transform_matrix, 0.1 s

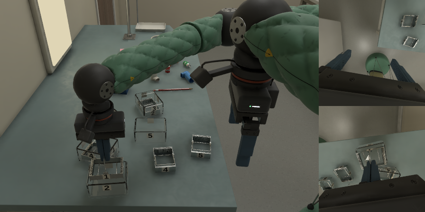R 937 192 118, 0 1 -100, 98 21 0, 1. L 640 276 280, 0 0 -100, 0 -100 0, 110. Camera 744 686 615, 9 -82 -56, -99 -11 0
right matrix: -0.205 0.979 -0.001 0.937 0.979 0.205 0.005 0.192 0.005 0.000 -1.000 0.118; gripper: 0.001
left matrix: 1.000 0.001 -0.003 0.640 0.001 -1.000 0.000 0.276 -0.003 0.000 -1.000 0.280; gripper: 0.110

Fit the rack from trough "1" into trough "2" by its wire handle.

right matrix: -0.212 0.977 -0.002 0.937 0.977 0.212 0.005 0.192 0.005 0.000 -1.000 0.096; gripper: 0.000
left matrix: 1.000 0.001 -0.002 0.640 0.001 -1.000 0.001 0.276 -0.002 -0.001 -1.000 0.280
